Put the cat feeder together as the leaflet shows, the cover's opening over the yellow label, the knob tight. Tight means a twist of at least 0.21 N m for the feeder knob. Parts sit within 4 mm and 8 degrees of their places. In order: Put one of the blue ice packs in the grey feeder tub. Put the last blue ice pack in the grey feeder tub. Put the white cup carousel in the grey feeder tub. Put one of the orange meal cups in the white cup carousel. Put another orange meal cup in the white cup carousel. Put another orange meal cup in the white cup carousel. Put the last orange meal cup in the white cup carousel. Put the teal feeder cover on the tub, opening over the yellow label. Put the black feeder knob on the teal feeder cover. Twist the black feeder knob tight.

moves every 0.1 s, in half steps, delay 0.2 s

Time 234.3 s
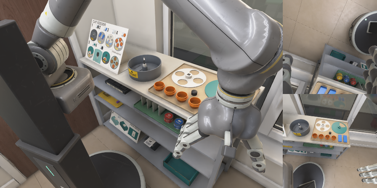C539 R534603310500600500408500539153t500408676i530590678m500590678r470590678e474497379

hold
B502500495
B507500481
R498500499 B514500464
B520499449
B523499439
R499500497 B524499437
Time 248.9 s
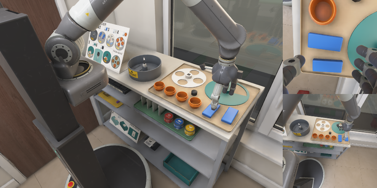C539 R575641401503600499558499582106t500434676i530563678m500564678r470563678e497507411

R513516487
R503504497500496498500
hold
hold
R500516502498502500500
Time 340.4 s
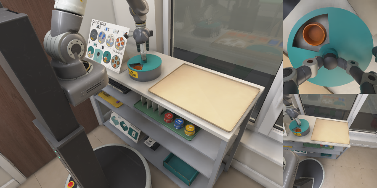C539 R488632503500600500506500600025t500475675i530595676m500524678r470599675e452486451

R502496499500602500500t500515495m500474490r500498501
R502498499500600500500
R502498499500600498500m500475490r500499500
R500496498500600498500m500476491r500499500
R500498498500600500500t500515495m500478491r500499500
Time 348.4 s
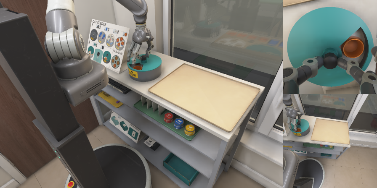C539 R488632503500600501416501446026t500475676i530594676m500524678r470595677e413503479

R500500498500446500500t500496500m500503500
R500500498498416500500t500494500i500509496m500505500r500509496
R500500500500402500500t500496500i500519490m500504500r500517491
R500500500500400500500i500523486m500502500r500517490
R500498500500400500500t500499500i500519487r500514491
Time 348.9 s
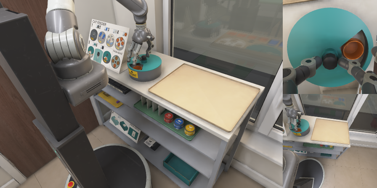C539 R488632503500600500425500434035t500470676i530596676m500528678r470597676e416501477

R500498500500400500500i500512491r500511492
R500500500500400500500i500507494r500510491
R500500500500400500500
R500498500500400500500i500502498r500505496
R500498500500400502500i500504496r500503497
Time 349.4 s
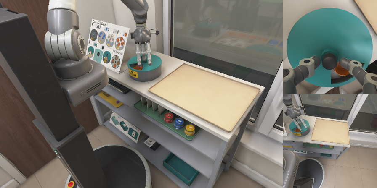C539 R488632503500600500513500401040t500468676i530622659m500531678r470619662e427493469

R500500500500400502500
R500500500500400500500r500505496
R500500498500400500500i500503497r500508492
R499500498500400500500
R500498500500400502500r500505496
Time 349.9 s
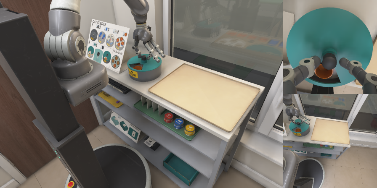C539 R488632503500600499590500456040t500468676i530621660m500531678r470618663e437489463

R500500500500400502500i500503497r500503497
R500500500500402500500r500504496
R500500500500402500500r500502498
R500498500500400500500i500503497r500501499
R500500498500400502500
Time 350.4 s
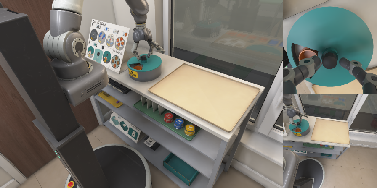C539 R488632503500600499587500549040t500468676i530620661m500531678r470624658e445487457

R500500498500400502500t500505500i500506495m500495500
R500500500500400500500
R500500500500412500500t500505500m500495500
R500500500500434500500t500501500m500499500
R500500500500458500500t500507498i500499500m500488496r500497502
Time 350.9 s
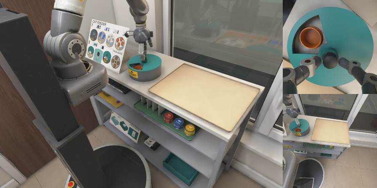C539 R488632503501600500508500600034t500471676i530622660m500527678r470625657e452487451

Rt500516494i500496503m500474490r500493506
R500500498500498500500t500525490i500493506m500462482r500493506
Rt500522491i500493505m500465484r500492506
Ri500494504r500492506
R498498500500512502500t500519493i500495504m500469487r500492506
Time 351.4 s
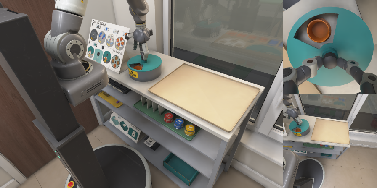C539 R488632503501600500473500596026t500475675i530616664m500524677r470619661e455487449

R498498500500532502500t500518493i500499501m500470487r500492505
R498500500500558500500t500517494i500501499m500471488r500492505
R498498500500584500500r500492505
R498498500500596500500m500472489r500492505
R500500500500600500500r500492504
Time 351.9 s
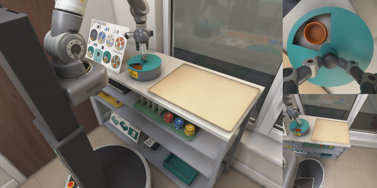C539 R488632503500600500498500600026t500475675i530608670m500524677r470607670e454487450

R500500500500602500500t500516494m500473489
R500500500500602500500r500496502
R500500502500600500500m500474490r500497501
R500498502500600500500r500497501
R502498500500600500500
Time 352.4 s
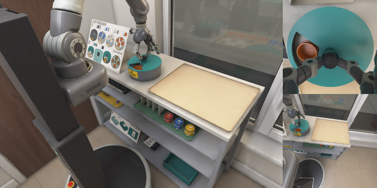C539 R488632503500600500581500559026t500475675i530603673m500524677r470597675e447487455

R502500500500600500500
R502500500500600500500
R502500500498600500500e463512528
R502500500498600500500
R502500500500600498500
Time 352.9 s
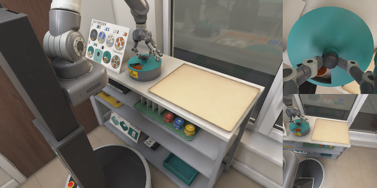C539 R488632503499600500594501467026t500475675i530603673m500523677r470594676e439489461

R504500501500600498500
R504500499500600500500
R504500499500600500500
R504500499500602500500
R504500499500600500500
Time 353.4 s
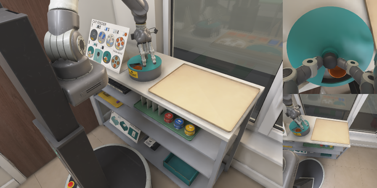C539 R488632503499600500525500403026t500475675i530603673m500523677r470594676e429492468

R502500499498600500500
R503500497498600500500
R503500497500600498500
R503500497500590498500t500508498i500503499m500487496
R503500497500568500500t500499500i500501500m500499500
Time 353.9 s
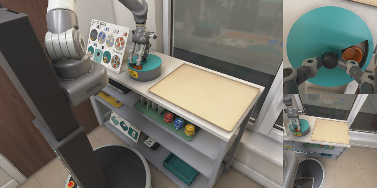C539 R488632503499600501434500425026t500475675i530603673m500524678r470594676e418499476

Rt500499500m500501500
R501500496498486500500t500497500m500502500
R501500496498446500500t500496500m500503500
R500500498500416500500i500502499m500503500r500502499
R500500500500402500500i500506496r500507497
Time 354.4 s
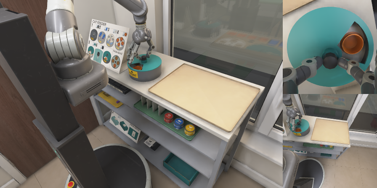C539 R488632503500600501408501460031t500473675i530603673m500526678r470594676e412504480

R500500500500400500500t500498500i500513491m500502500r500516492
R500500502500398500500i500509494r500517491
R500498500500400500500i500513490r500516490
R500498498500400500500t500499500r500514489
R500500498500400500500r500511491
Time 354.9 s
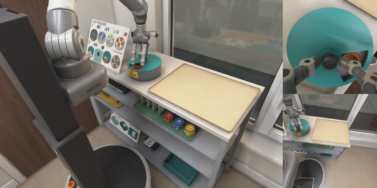C539 R488632503500600500475500403037t500469676i530612667m500529678r470608670e423496472

R500500500500400502500i500505496r500508493
R500500500500400502500i500505496
R500500500500400500500i500505496
R500498500500400500500i500504496r500501499
R500498500500402500500i500503497
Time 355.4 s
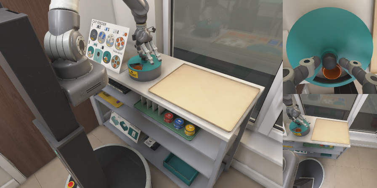C539 R488632503499600500566500425039t500468676i530620661m500530678r470623658e433491465

R500500500500402500500i500503497
R500500500500400500500i500505496
R500500498500400502500
R500500498500402502500i500503497
R500500500500402500500
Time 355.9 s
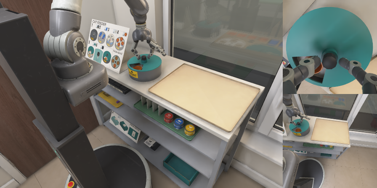C539 R488632503500600499599500513039t500468676i530622659m500530678r470624657e442488459

R500500500500400500500
R500500500500400500500
R500500500500400502500t500504500m500495500
R500500498500400502500
R500500498500412500500t500504500m500495500
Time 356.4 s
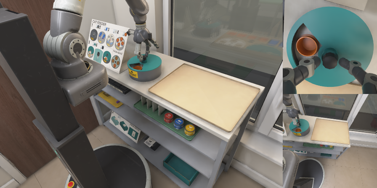C539 R488632503501600500545500589039t500468676i530625657m500530678r470624657e450487453

R500500500500434500500t500504500m500496500
R500500500500458500500t500502499i500499501m500494498r500500501
Rt500510497i500494505m500481493r500496503
Rt500517493i500493506m500470487r500493506
Rt500519492i500493506m500467485r500493506
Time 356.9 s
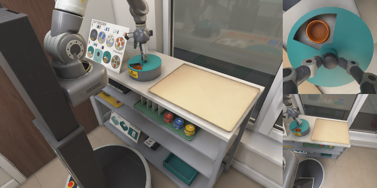C539 R488632503501600500475500597029t500473675i530625657m500525679r470625657e455487449

Rt500520492i500492506m500467485r500492506
R499498498500512500500t500519493i500492506m500468486r500492506
R499498498500532500500i500492506r500492506
R499498498500558500500i500492505r500492505
R499498498500584500500i500492505r500492505
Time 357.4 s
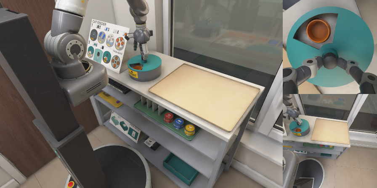C539 R488633503501600500477500597025t500475674i530614665m500523678r470614665e455487450

R500498500500598500500t500518494i500492505r500492505
R500498500500602500500i500492505m500469486r500492505
R500498500500602500500i500494503m500469487r500492504
R500498500500602500500
R500498500500600500500t500517494m500471488
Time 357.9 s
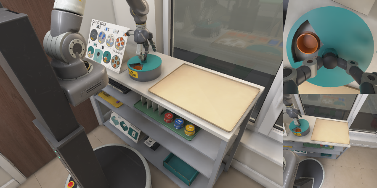C539 R488633503500600499552500586025t500475675i530603673m500523678r470603673e450487454

R500498500500600500500t500516494i500497501m500473488r500497501
R500498500500600498500m500474489
R500498500500600498500t500515495i500496501m500475490
R502498500500600500500
R502498500500600500500e463510526
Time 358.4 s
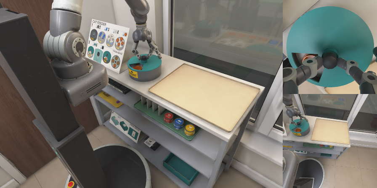C539 R488633503500600499600501505025t500474675i530597675m500523678r470595676e442488459

R502498500500600500500t500515495
R502498500500600498500m500476491
R502498500500600498500
R502498500500600500500t500514495m500478491
R502500500498600500500t500513495m500478491
